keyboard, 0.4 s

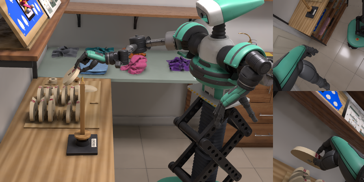R -242 586 1524, -73 68 -9, -68 -73 -6, 4, tips 15 34 124, 16 60 125, 7 45 63, -10 43 56, -22 41 51. L 374 548 1016, 33 93 -13, 86 -36 -36, 96, tips 15 12 123, 21 -106 124, 4 -106 125, -13 -107 122, -28 -104 102. Base. Camera 910, 2 41 91, 100 -6 0

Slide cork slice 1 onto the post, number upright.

R> d44 r26 s36 k2 j16 x4
